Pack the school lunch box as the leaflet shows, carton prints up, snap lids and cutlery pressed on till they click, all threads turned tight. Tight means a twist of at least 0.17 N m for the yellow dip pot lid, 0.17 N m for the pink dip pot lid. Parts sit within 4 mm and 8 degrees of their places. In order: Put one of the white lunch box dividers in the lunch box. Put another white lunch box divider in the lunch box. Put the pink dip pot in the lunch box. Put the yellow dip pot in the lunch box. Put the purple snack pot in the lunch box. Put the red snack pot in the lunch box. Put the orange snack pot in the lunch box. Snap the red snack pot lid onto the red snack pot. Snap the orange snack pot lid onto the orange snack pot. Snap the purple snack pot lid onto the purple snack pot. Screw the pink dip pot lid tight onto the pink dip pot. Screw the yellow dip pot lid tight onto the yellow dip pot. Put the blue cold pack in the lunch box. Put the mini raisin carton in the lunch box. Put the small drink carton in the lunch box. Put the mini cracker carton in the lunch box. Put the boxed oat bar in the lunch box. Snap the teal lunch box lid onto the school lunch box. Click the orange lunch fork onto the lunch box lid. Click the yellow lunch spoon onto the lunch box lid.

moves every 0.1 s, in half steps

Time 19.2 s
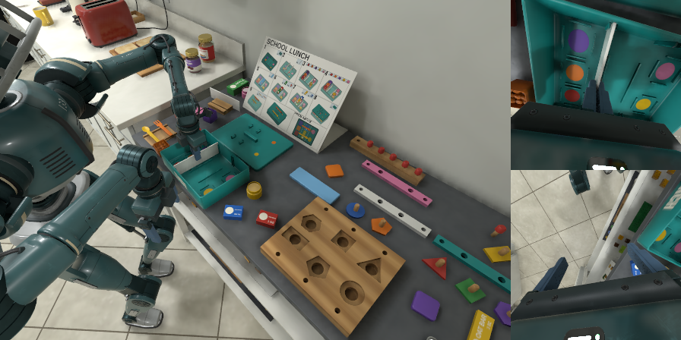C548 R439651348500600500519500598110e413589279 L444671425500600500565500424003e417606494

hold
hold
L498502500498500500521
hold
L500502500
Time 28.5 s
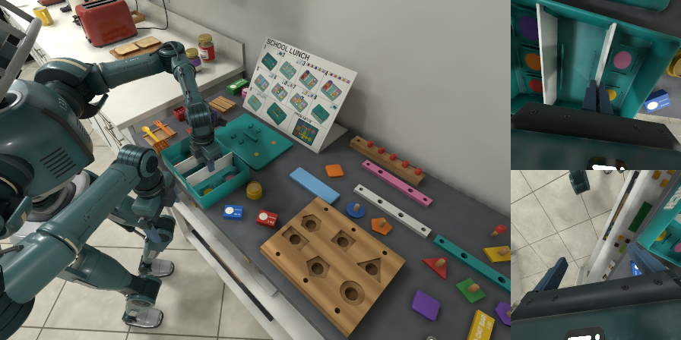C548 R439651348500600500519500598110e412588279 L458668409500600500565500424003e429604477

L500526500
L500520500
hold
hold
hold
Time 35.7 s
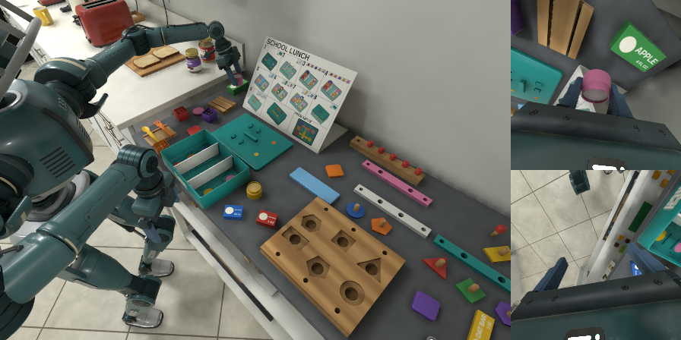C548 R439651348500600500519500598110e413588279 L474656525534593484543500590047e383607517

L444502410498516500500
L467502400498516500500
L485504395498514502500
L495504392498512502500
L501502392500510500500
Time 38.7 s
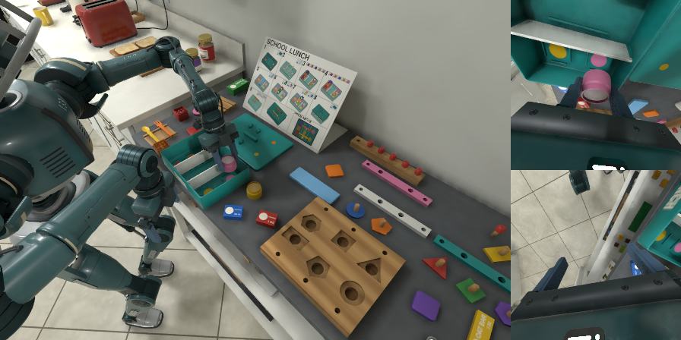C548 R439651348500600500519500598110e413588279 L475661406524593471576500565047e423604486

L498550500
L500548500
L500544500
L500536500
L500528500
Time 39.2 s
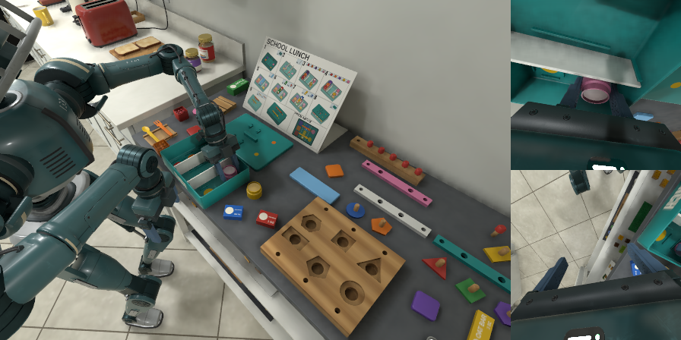C548 R439651348500600500519500598110e413588279 L475674406524593471576500565047e424610485

L500520500
L498512500
hold
hold
L500502500500500500510
L500500500500500500506
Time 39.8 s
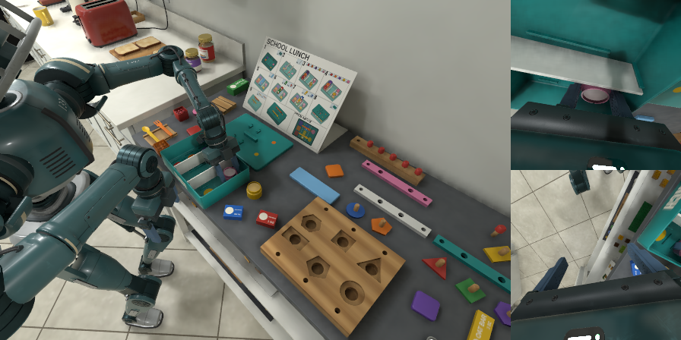C548 R439651348500600500519500598110e413588279 L475676406525593472576500565052e424612485

hold
hold
hold
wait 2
L500474500
L500448500
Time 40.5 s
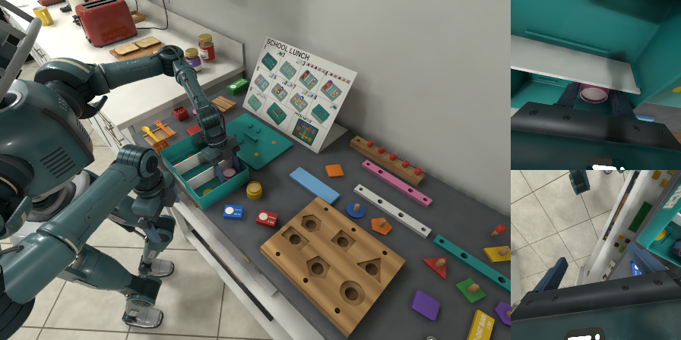C548 R439651348500600500519500598110e413588279 L475674406524593471576500565053e424611485

L500428500e498464502
L508428497502496504500e504462494
L537452478511478515500e534468440
L563486456520458527500e558476382
L567500447522454529500
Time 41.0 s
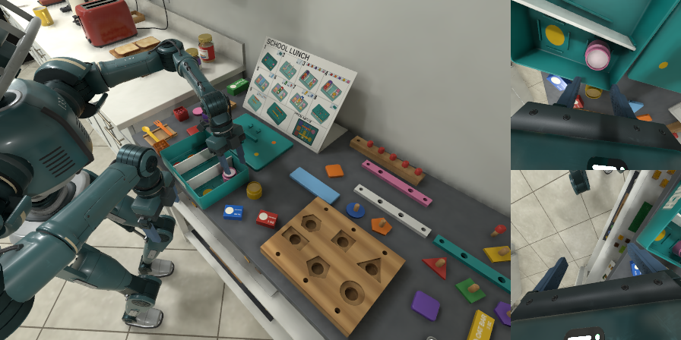C548 R439651348500600500519500598110e413588279 L482661402518597482565502576053e430602473

L557500454520460525500
L550500463518464523500
L542502467515470519500
L532502474513478513500
L515500487506488506500
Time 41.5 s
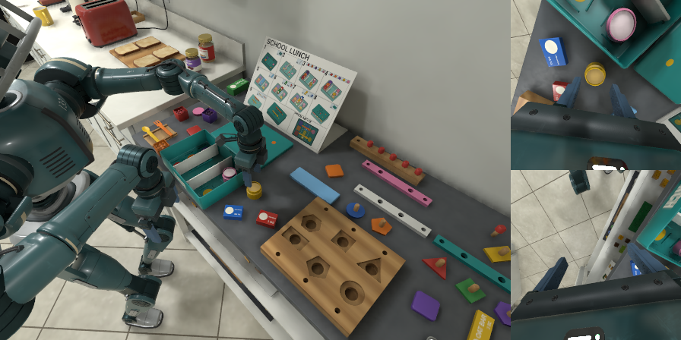C548 R439651348500600500519500598110e413588279 L494661392500600499539501592053e436603440

hold
hold
hold
hold
L500526502500500500511
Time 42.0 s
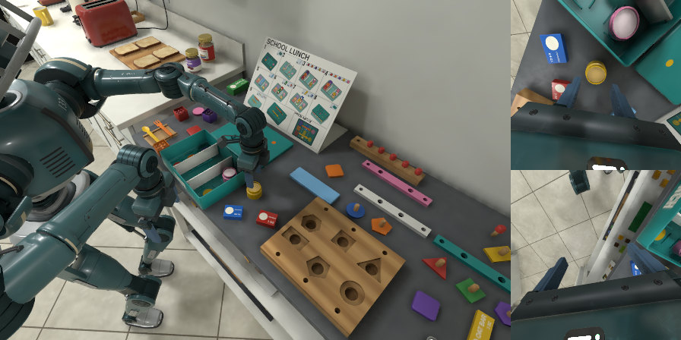C548 R439651348500600500519500598110e413588279 L495661391500600500537500593053e436604439

L498554504
L498568502
L500562500
L500550500
L500536500
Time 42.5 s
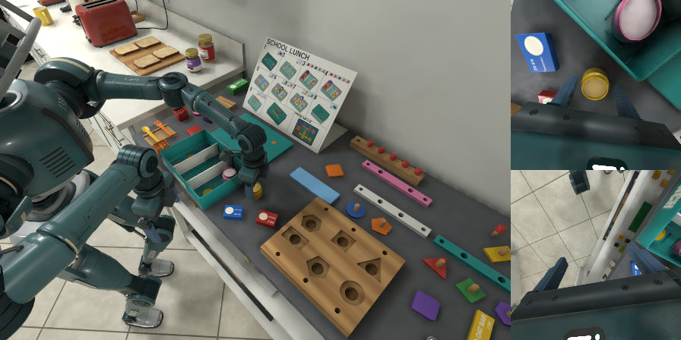C548 R439651348500600500519500598110e413588279 L495674392500600500537500593064e436612438

L500518500
L500506500
hold
hold
L500500500500500500480
hold
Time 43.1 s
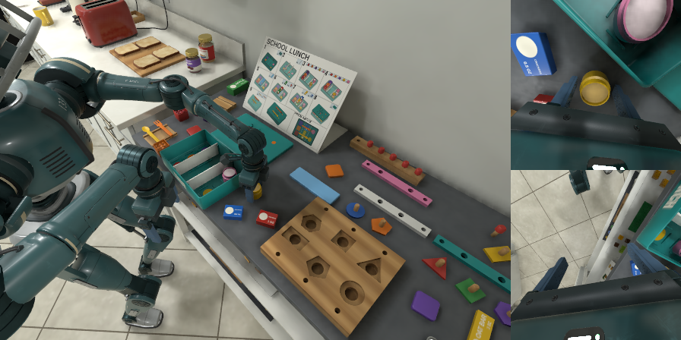C548 R439651348500600500519500598110e413588279 L495678392500600500537500593064e436613438

hold
hold
hold
hold
L500500500500500500495
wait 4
L500468500e504476500
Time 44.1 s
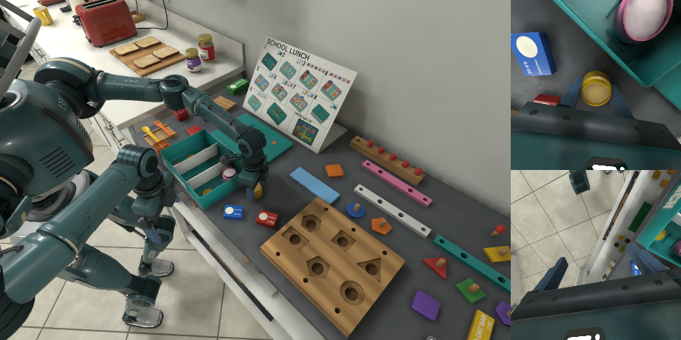C548 R439651348500600500519500598110e413588279 L494678392500600500537500593048e436613438

L500436500e502460506
L500414500e502452504
L494416500
L462444501500512500500
L426478501500528500500
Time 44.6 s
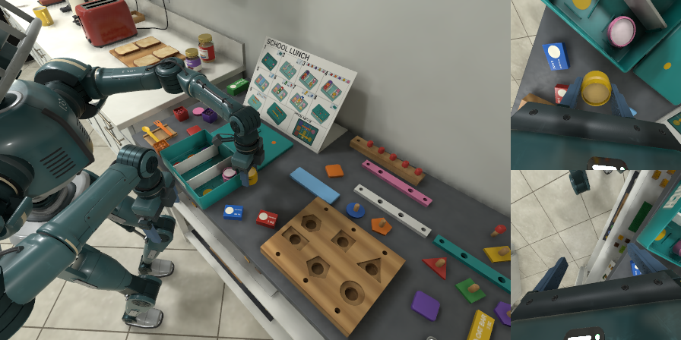C548 R439651348500600500519500598110e412589279 L489660392501600500543500590048e436602443

L404498502500536502500
L398500503500538502500e492486565
L396502501500538502500e490486557
L398500501500538502500e489492549
L414500502500530502500e492496533
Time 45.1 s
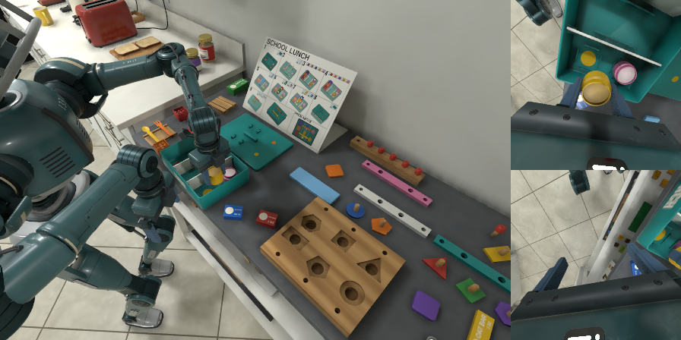C548 R439651348500600500519500598110e413588279 L463660392501600500571499570048e434599460

L438500502500522502500e493494522
L466502500500512502500
L488502499500506502500
hold
hold
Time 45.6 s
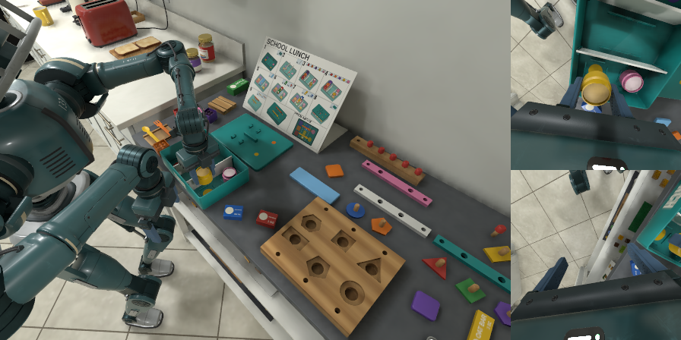C548 R439651348500600500519500598110e413588279 L456660392500600500576500565048e433598463

hold
L498504498
L498512496
L498526498
L500540500
L500548500
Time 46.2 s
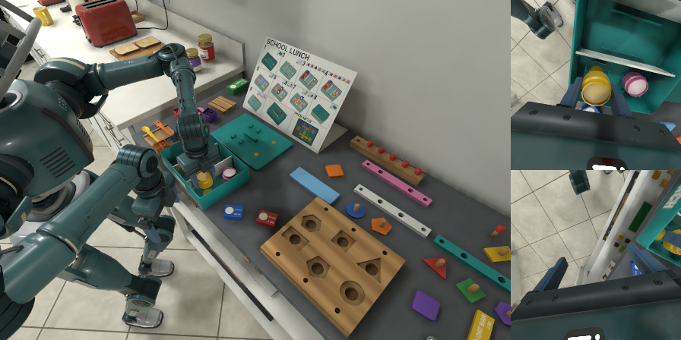C548 R439651348500600500519500598110e413588279 L456665392500600500576500565048e434601463

L500548500
L500542500
L500536500
L500528500
L500520500
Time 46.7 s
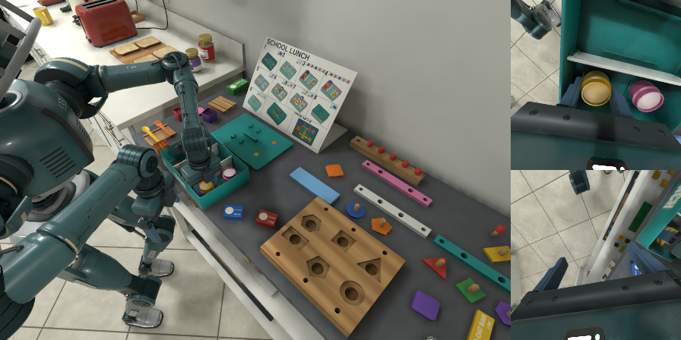C548 R439651348500600500519500598110e413588279 L456676392500600500576500565048e434607462

L500510500
L500504500
hold
hold
L500500500500500500510
L500500500500500500506
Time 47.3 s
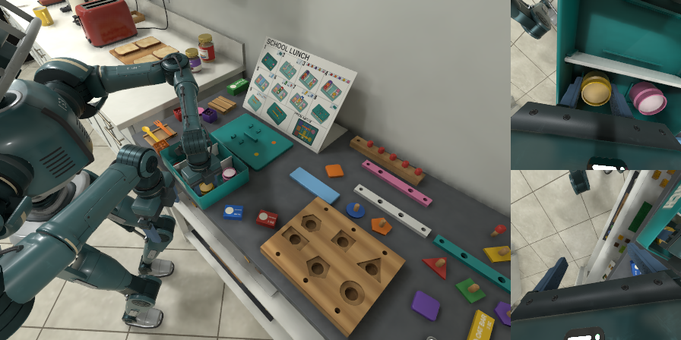C548 R439651348500600500519500598110e413588279 L456677392500600500576500565050e434608462

hold
hold
hold
hold
L500474500e498480504
L500446500e498464502
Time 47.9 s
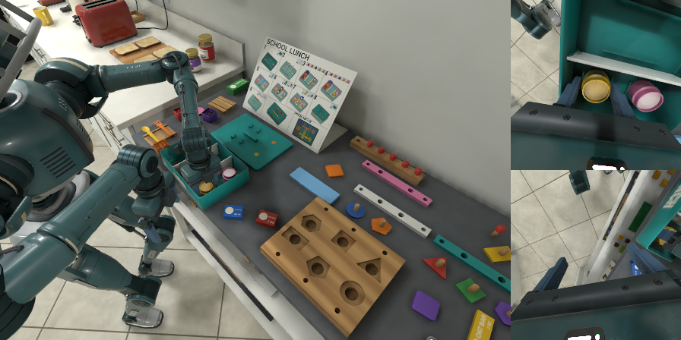C548 R439651348500600500519500598110e413588279 L456675392500600500576500565054e434606462

L500426500
L499426508500496500500
L497450544500476500500
L494482585500454500500
L489496609500442502500e458490597
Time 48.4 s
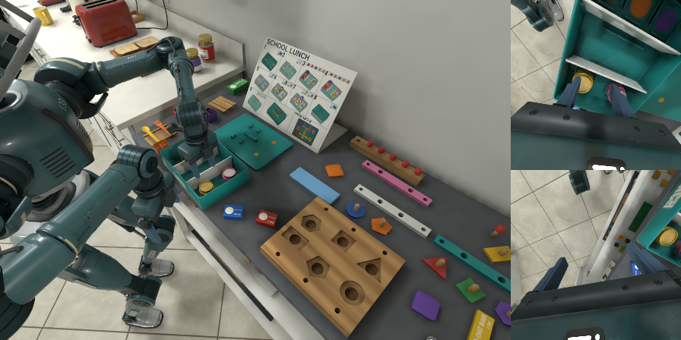C548 R439651348500600500519500598110e413588279 L455661404500600500560500580054e430599472

L490498615500438502500
L490496615500438500500
L490498617500438500500
L490496619502436500500
L488496619502436502500e425500575
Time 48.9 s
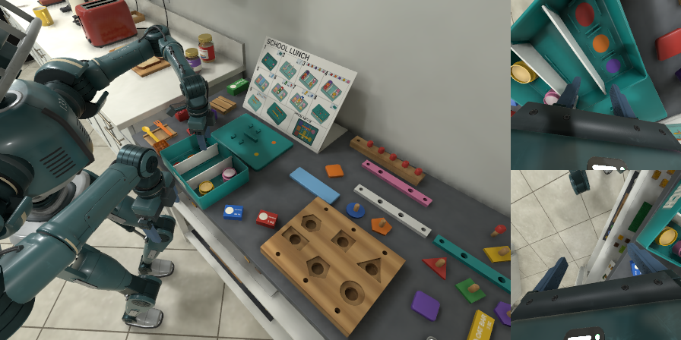C548 R439651348500600500519500598110e412588279 L452660436500600500504500600054e414599497

L488496615500438502500
L490496615500438500500
L490498617502438500500
L490498617502438500500
L490496617502436500500
